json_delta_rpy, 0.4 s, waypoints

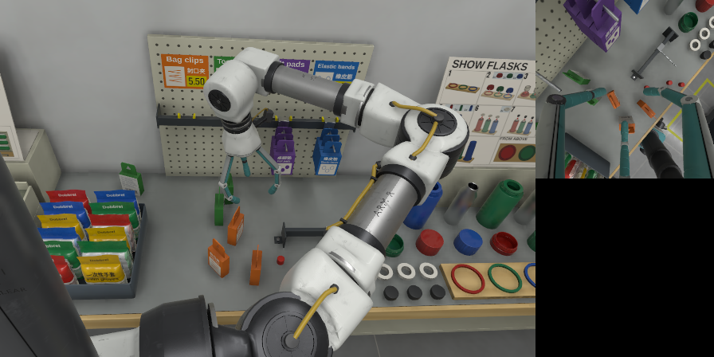R 490 -277 214, 3 -20 -98, -100 -3 -2, 81, tips 0 -47 200, 40 24 199, -41 23 200. Base. Camera -147 -108 925, 66 -21 -72, -22 -97 9

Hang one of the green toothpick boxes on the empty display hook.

{"arm": {"position": {"x": 18.9, "y": 49.2, "z": -15.1}, "rotation": {"roll": -2.0, "pitch": 12.8, "yaw": 35.2}, "thumb": {"thumb_x": 0.0, "thumb_y": 0.1, "thumb_z": 0.0}, "index": {"index_x": 0.2, "index_y": 0.2, "index_z": 0.0}, "middle": {"middle_x": 0.1, "middle_y": -0.1, "middle_z": 0.8}}, "base": {"forward": 0.1, "left": -0.2, "turn_left": 0.0}}
